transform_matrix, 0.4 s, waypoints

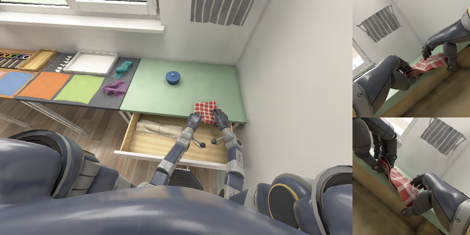R 535 -202 791, 67 24 -71, 67 24 71, 79, tips 15 0 125, 21 93 125, 4 94 125, -13 93 122, -27 94 107. L 501 -97 811, 67 -25 -70, -66 24 -71, 0, tips 16 -43 123, 21 -59 125, 4 -58 124, -12 -53 121, -28 -55 109. Base. Head 7 60. Camera 98 7 1506, 49 6 -87, 12 -99 0
right matrix: -0.334 0.665 0.668 0.535 0.943 0.236 0.237 -0.202 0.000 0.709 -0.706 0.791; gripper: 0.079; thumb: 0.015 0.000 0.125; index: 0.021 0.093 0.125; middle: 0.004 0.094 0.125; ring: -0.013 0.093 0.122; little: -0.027 0.094 0.107
left matrix: -0.343 -0.662 0.666 0.501 -0.939 0.240 -0.245 -0.097 0.003 -0.710 -0.704 0.811; gripper: 0.000; thumb: 0.016 -0.043 0.123; index: 0.021 -0.059 0.125; middle: 0.004 -0.058 0.124; ring: -0.012 -0.053 0.121; little: -0.028 -0.055 0.109
base: 0.000 0.000 0.000
head: 0.119 1.049

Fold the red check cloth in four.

right matrix: -0.334 0.665 0.668 0.532 0.943 0.236 0.237 -0.203 0.000 0.709 -0.706 0.795; gripper: 0.069; thumb: 0.015 0.004 0.124; index: 0.021 0.086 0.126; middle: 0.004 0.087 0.125; ring: -0.013 0.087 0.122; little: -0.027 0.090 0.109
left matrix: -0.343 -0.664 0.665 0.501 -0.939 0.241 -0.244 -0.097 0.002 -0.708 -0.706 0.810; thumb: 0.017 -0.055 0.117; index: 0.020 -0.048 0.122; middle: 0.004 -0.054 0.123; ring: -0.012 -0.054 0.121
